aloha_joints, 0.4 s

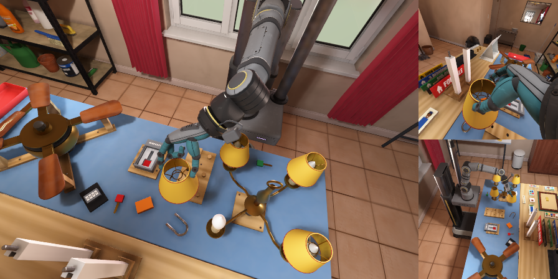R joints 6 4 4 94 134 -54 -62, 546 -116 1123, 59 1 -81, 2 -100 0, 40, tips 13 4 105, 13 74 105, 6 38 53. Torso joints 498. Base. Camera 704 -23 1511, -54 -10 -83, -27 96 6
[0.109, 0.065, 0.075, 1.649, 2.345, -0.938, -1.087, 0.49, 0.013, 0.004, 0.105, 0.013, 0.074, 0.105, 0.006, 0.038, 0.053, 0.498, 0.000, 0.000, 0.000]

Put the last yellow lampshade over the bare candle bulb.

[-0.021, 0.186, 0.181, 1.465, 2.314, -1.050, -1.066, 0.30, 0.014, 0.013, 0.105, 0.014, 0.063, 0.105, 0.006, 0.037, 0.054, 0.498, 0.000, 0.000, 0.000]
